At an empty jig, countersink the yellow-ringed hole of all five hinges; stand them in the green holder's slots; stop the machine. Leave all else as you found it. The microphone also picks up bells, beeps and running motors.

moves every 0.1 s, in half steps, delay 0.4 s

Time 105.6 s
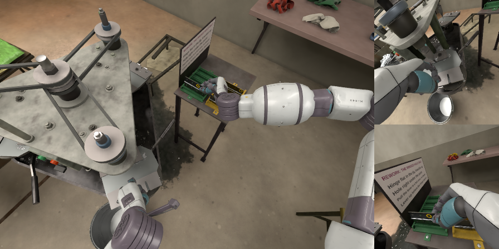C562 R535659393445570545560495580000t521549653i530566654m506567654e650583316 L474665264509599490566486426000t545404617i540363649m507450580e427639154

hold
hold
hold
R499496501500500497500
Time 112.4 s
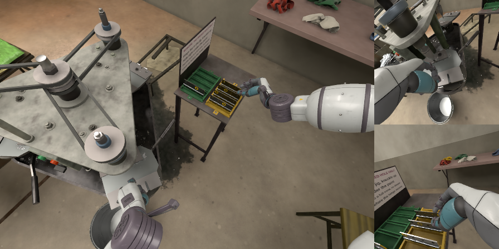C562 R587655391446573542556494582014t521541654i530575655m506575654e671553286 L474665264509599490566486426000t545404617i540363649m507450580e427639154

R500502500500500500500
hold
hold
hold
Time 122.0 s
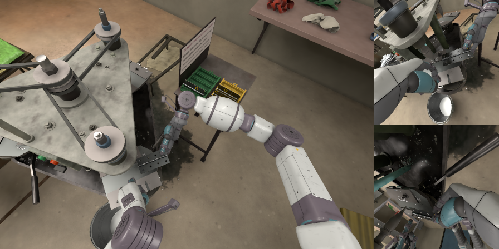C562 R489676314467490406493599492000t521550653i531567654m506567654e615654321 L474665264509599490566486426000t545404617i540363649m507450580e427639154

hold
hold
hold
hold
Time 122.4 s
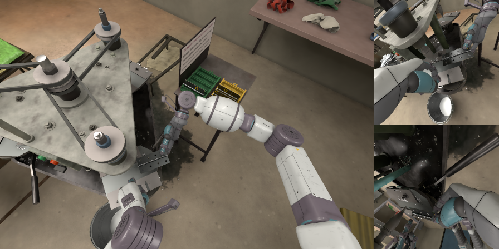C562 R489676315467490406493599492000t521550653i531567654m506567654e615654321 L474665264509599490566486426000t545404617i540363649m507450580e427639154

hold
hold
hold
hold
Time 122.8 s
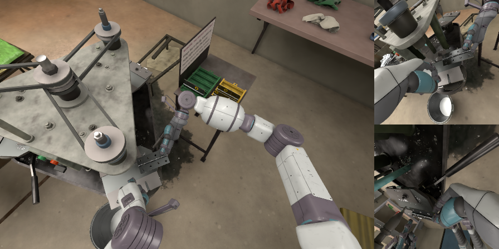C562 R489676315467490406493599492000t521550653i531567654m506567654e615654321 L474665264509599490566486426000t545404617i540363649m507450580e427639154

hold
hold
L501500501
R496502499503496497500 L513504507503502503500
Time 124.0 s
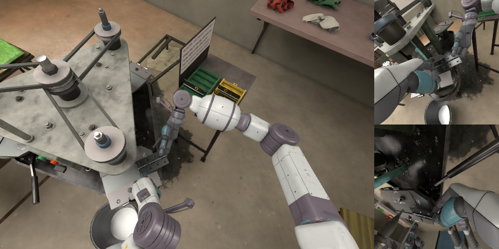C562 R488678314472498404500600498000t521550653i531567654m506567654e609654322 L486670272501600500560500420000t545404617i540363649m507450580e431643162

R500508500 L551518531514510509500e521516530
R499504499500498500500 L532514521510506504500
R499502499500496500500 L521508513506504503500
R499500499 L508504506
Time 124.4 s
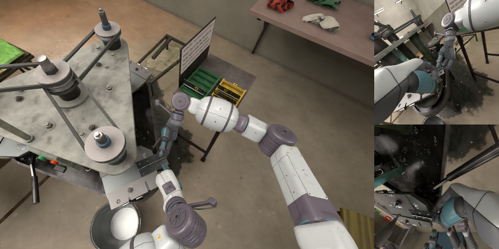C562 R487682314472499404501600498000t521550653i531567654m506567654e609655322 L500675283492599513550516415000t545404617i540363649m507450580e436647172

hold
hold
hold
hold
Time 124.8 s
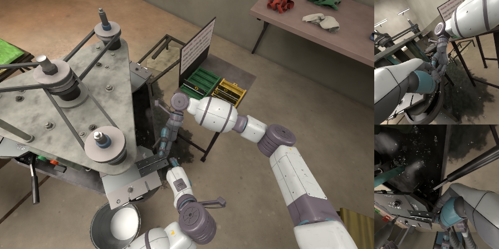C562 R487683314474499403501600498000t521550653i531566654m506568654e608656322 L505677286490598518547521414000t545404617i540363649m507450580e439648175

hold
hold
hold
hold
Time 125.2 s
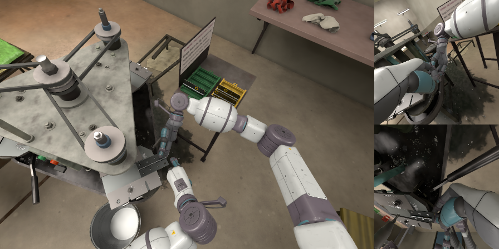C562 R487683313474499403501600498000t521550653i531566654m506568654e608656322 L505677286490598518547521414000t545404617i540363649m507450580e439648175

hold
hold
Rt503519493
hold
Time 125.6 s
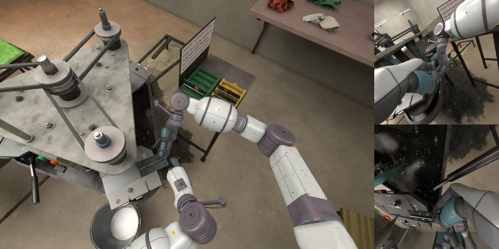C562 R487683313474499403501600498000t521550653i531566654m506568654e608656322 L505677286490598518547521414000t545404617i540363649m507450580e439648175

hold
Rt503516494i499489496m500496498 L497504506
Rt501507498i499496498m500498499 L494508511
Rt500499500i500501500m500501500 L493512513
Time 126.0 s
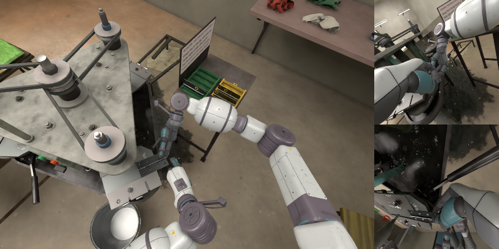C562 R487683313474499403501600498000t521550653i531566654m506568654e608656322 L505677286490598518547521414000t545404617i540363649m507450580e439648175

L493510513
Rm500501500 L493510513
Rt500500499i500501500m500501500 L493510513
Rt500498500i500502500m500503500 L493512513
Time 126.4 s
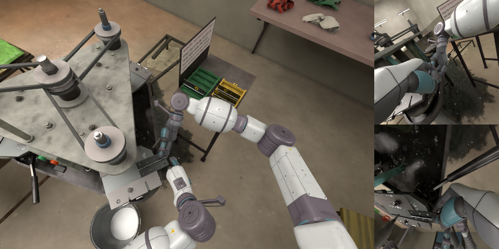C562 R487683313474499403501600498000t521549653i530567654m506568654e608656322 L504678288490598518547521414000t545404617i540363649m507450580e439649175

Rt500493500i500507500m500506500 L491510511
Rt500492500 L490510507e496498493
R501500501t500495500 L484508501e492496486
R508498520i499502500 L472506491e485496473
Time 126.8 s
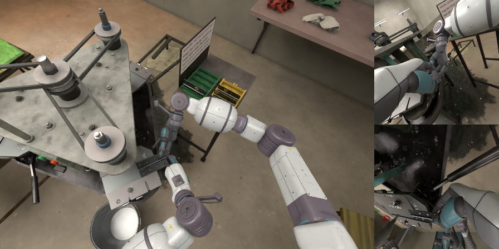C562 R487683313474499403501600498002t521547653i531569654m506570654e608656322 L503680290490598518547521414000t545404617i540363649m507450580e439650176

R515496538503500500500 L459502481e478498460
R515488555511502497500 L446500474e472496446
R511480554518504493500 L441500471e469494440
R501472544527506490500 L437500467e471492436
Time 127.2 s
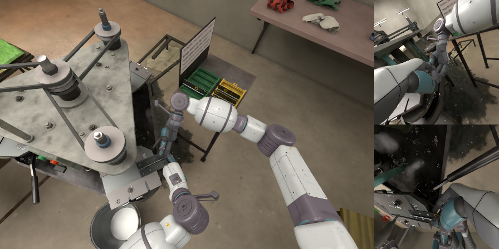C562 R488683315474499403501600498014t521540653i531575654m506575654e608656322 L499682291490598518547521414000t545404617i540363649m507450580e438649173

R493472527531506489500 L437500467e471492436
R486470517534508489500 L438498468i500501500e474490436
R486474514534508489500 L438500468500500500500e476490436
R489474514530506490500 L439500470e479488439
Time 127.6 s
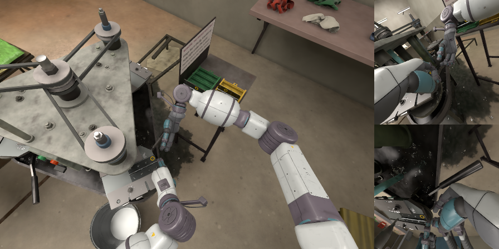C562 R490680325472511405504599510014t521540653i530575654m506575654e608650324 L488682285490598518547521414000t545404617i540363649m507450580e433648162

R491480511523504492500 L444502471e482490442
R491488508516504493500 L456502478e488494456
R494492506510504496500 L470500484e492496469
L483500491e494498483
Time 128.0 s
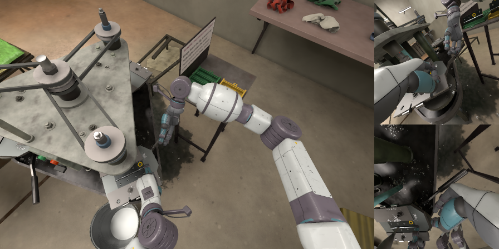C562 R487675329469534411512594532014t521540653i530575654m506575654e607644326 L475682279490598519547521414000t545404617i540364649m507450580e428646149

Le497498491
L497500500
hold
hold
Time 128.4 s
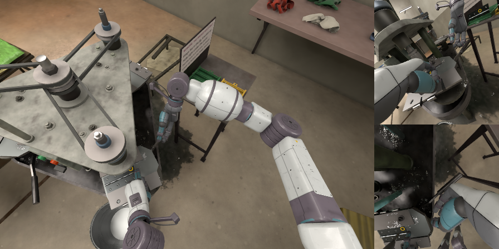C562 R486673330468542415516591539014t521540653i530575654m506575654e606642327 L469682275490598519547521414000t545404617i540364649m507450580e426645142

hold
hold
hold
hold
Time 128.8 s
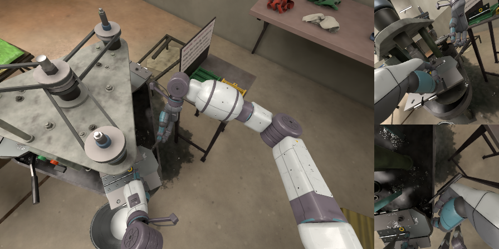C562 R486673330468542415516591539014t521540653i530575654m506575654e606642327 L468682275490598518547521414000t545404617i540364649m507450580e426645142

hold
hold
hold
hold
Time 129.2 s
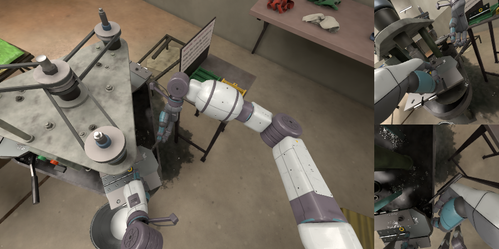C562 R486673330468542415516591539014t521540653i530575654m506575654e606642327 L468682275490598518547521414000t545404617i540364649m507450580e426645142

hold
hold
hold
hold
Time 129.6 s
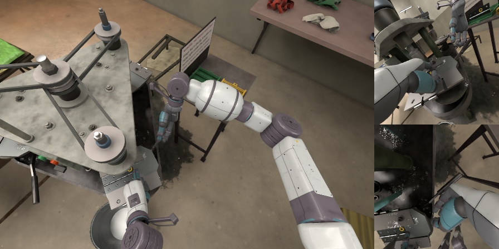C562 R486673330468542415516591539014t521540653i530575654m506575654e606642327 L468682275490598518547521414000t545404617i540364649m507450580e426645142

hold
hold
hold
hold
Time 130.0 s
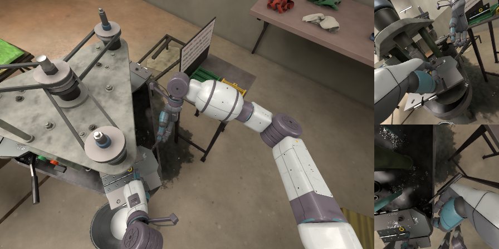C562 R486673330468542415516591539014t521540653i530575654m506575654e606642327 L468682275490598518547521414000t545404617i540364649m507450580e426645142

hold
hold
hold
hold
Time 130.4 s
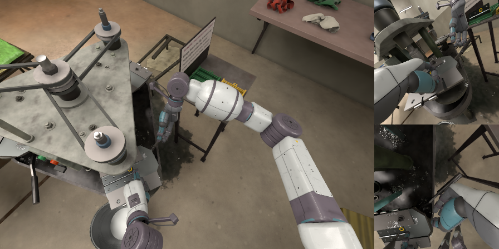C562 R486673330468542415516591539014t521540653i530575654m506575654e606642327 L468682275490598518547521414000t545404617i540364649m507450580e426645142

hold
hold
hold
hold
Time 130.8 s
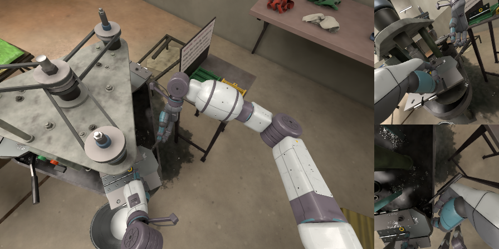C562 R486673330468542415516591539014t521540653i530575654m506575654e606642327 L468682275490598518547521414000t545404617i540364649m507450580e426645142

hold
hold
hold
hold
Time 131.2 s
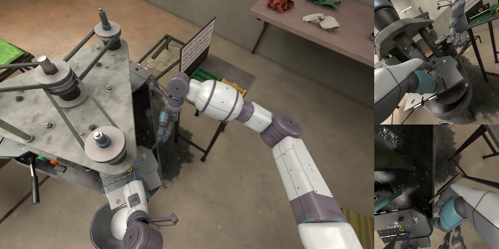C562 R486673330468542415516591539014t521540653i530575654m506575654e606642327 L468682275490598518547521414000t545404617i540364649m507450580e426645142

hold
hold
hold
hold
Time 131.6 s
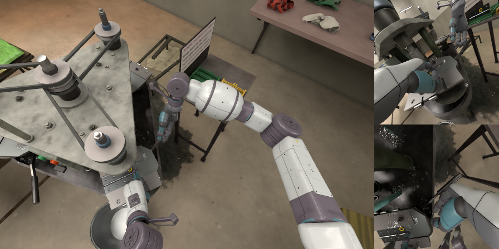C562 R486673330468542415516591539014t521540653i530575654m506575654e606642327 L468682275490598518547521414000t545404617i540364649m507450580e426645142

hold
hold
hold
hold
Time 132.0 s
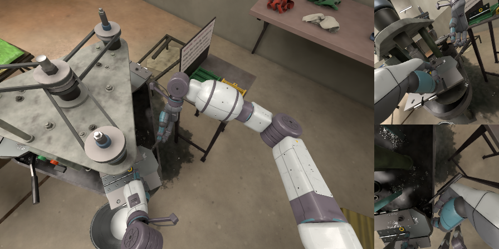C562 R486673330468542415516591539014t521540653i530575654m506575654e606642327 L468682275490598518547521414000t545404617i540364649m507450580e426645142

hold
hold
hold
hold
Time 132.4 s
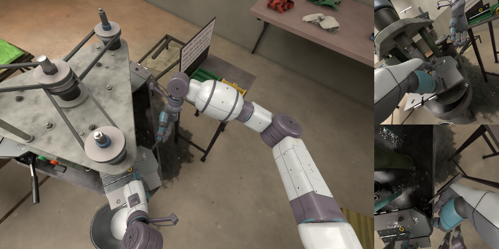C562 R486673330468542415516591539014t521540653i530575654m506575654e606642327 L468682275490598518547521414000t545404617i540364649m507450580e426645142

hold
hold
hold
hold
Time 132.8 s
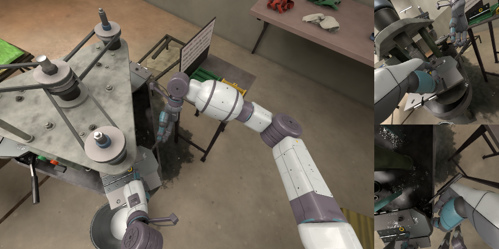C562 R486673330468542415516591539014t521540653i530575654m506575654e606642327 L468682275490598518547521414000t545404617i540364649m507450580e426645142

hold
hold
hold
hold
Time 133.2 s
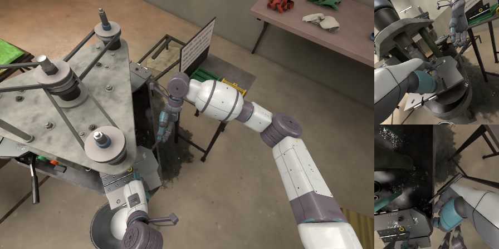C562 R486673330468542415516591539014t521540653i530575654m506575654e606642327 L468682275490598518547521414000t545404617i540364649m507450580e426645142

hold
L499500499
hold
hold
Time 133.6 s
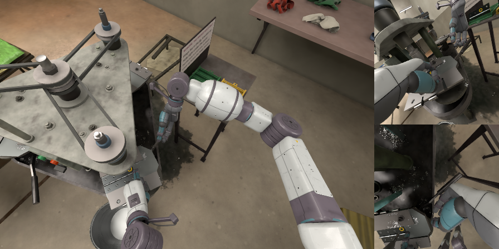C562 R486673330468542415516591539014t521540653i530575654m506575654e606642327 L468682275490598518547521414000t545404617i540364649m507450580e426645142

hold
hold
hold
hold
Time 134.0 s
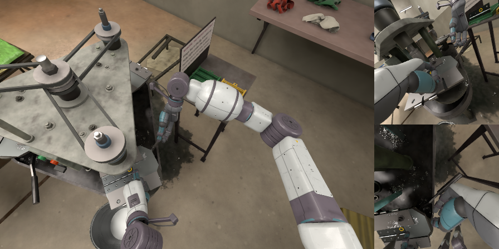C562 R486673330468542415516591539014t521540653i530575654m506575654e606642327 L468682275490598518547521414000t545404617i540364649m507450580e426645142

hold
hold
hold
hold
